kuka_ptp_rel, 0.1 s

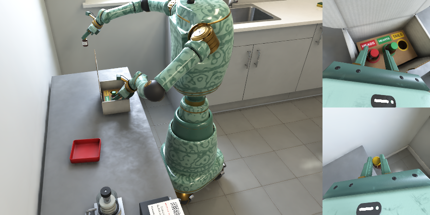R joints 77 68 -80 82 65 -48 -124, 632 -517 995, 72 -18 -67, -23 -97 0, 22. L joints 65 25 -103 105 22 -67 -80, 473 5 827, 65 -35 -67, -48 -88 -1, 45. Torso joints 347. Base. Camera 474 1347 1705, -16 -80 -58, -98 19 0

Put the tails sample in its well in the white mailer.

R: PTP_REL {A1 0.02, A2 0.69, A3 0.07, A4 1.84, A5 0.10, A6 -0.34, A7 0.06}
R: GRIP(0.0)
L: PTP_REL {A1 0.56, A2 0.37, A3 0.31, A4 1.30, A5 1.08, A6 -1.04, A7 -0.07}
L: GRIP(45.4)
